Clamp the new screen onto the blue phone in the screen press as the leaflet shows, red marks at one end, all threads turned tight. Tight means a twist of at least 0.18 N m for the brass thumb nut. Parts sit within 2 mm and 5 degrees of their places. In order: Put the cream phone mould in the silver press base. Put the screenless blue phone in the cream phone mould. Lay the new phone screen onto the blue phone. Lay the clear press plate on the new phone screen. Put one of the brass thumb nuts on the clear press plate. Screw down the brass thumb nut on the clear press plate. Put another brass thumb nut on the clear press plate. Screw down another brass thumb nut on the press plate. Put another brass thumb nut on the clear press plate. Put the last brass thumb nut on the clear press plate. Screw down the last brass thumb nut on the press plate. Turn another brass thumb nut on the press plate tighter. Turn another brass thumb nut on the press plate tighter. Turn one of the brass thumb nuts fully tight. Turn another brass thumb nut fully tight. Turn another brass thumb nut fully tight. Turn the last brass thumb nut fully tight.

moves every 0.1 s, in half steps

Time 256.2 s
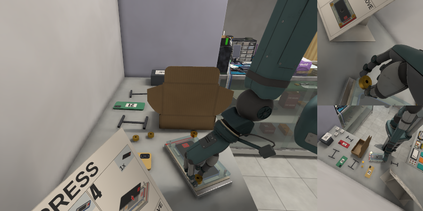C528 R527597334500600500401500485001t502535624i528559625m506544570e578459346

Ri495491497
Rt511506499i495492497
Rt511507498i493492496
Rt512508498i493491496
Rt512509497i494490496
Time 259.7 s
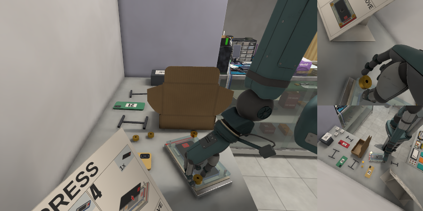C528 R527597334500600500401500485009t501529624i529564626m506544570e578459346

Rt503510499i498490498
Rt509512499i494488497
Rt511508499i494490497
hold
Ri494491497
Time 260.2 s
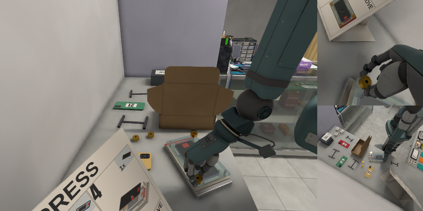C528 R527597334500600500401500485001t503535624i528559625m506544570e578459346

Rt510507498i494492496
Rt511507498i493492496
Rt512508497i494491496
Rt512509497i494490496
Rt511511496i495489496
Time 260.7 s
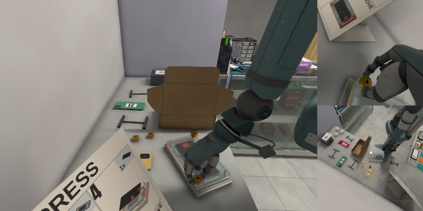C528 R527597334500600500401500485007t508531624i522563626m506544570e578459346

Rt510512496i496488496
Rt504500500i496500500
Rt502497500i498502500
Rt501496500i500504500
Rt498497499i503502499
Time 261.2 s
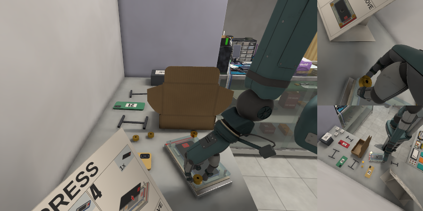C528 R527597334500600500401500485013t515527624i515566626m506544570e578459346

Rt492499500i508500500
Rt487503500i512497500
Rt486507500i513494500
Rt492508500i508493500
Rt500510500i501491499
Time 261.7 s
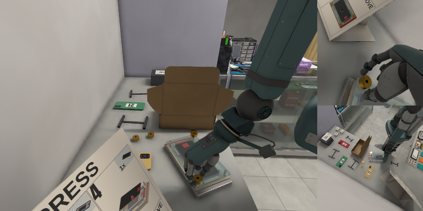C528 R527597334500600500401500485009t501529624i529563625m506544570e578459346

Rt507511499i495488497
Rt509512498i493488496
Rt510507499i494491497
hold
Rt510506499i494491497
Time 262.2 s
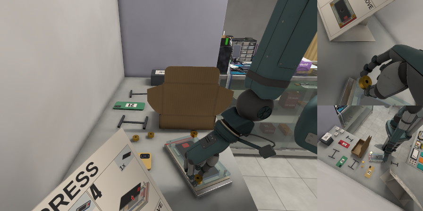C528 R527597334500600500401500485002t503535624i527559626m506544570e578459346

Rt511507498i494491496
Rt512508497i494491496
Rt512509497i494490496
Rt511510497i494490496
Rt510511497
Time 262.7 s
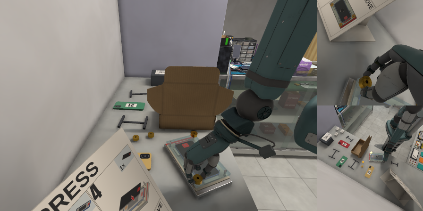C528 R527597334500600500401500485009t510530624i519563626m506544570e578459346

Rt509512496i498488496
Rt503499499i498501499
Rt502496499i499504499
Rt499496500i500504500
Rt495498500i505501500
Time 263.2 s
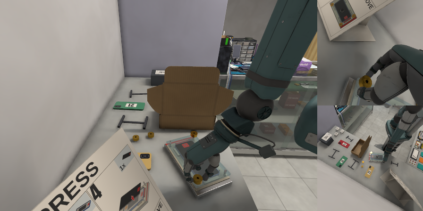C528 R527597334500600500401500485014t515527624i516567625m506544570e578459346

Rt489501500i511498500
Rt486505500i514494500
Rt489508500i511493500
Rt496509500i503492499
R500502500t504511499i496490498
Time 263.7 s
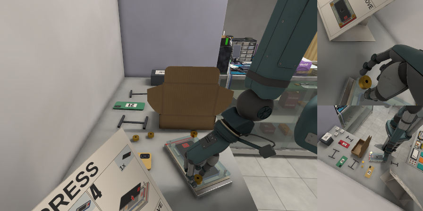C528 R527597334500600500401500485005t500532624i531561625m506544570e578459346

Rt509512499i493488497
Rt510507500i494490498
Rt510507499i495491497
Rt510507499
Rt511507498i495492496
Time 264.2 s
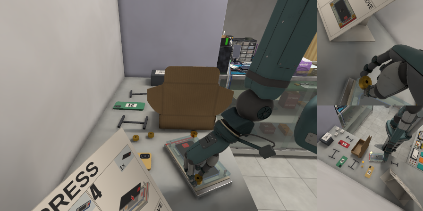C528 R527597334500600500401500485002t503534624i527559626m506544570e578459346

Rt512507498i494492496
Rt512508497i493491496
Rt512509497i493490496
Rt511511496
Rt510512496i497488496
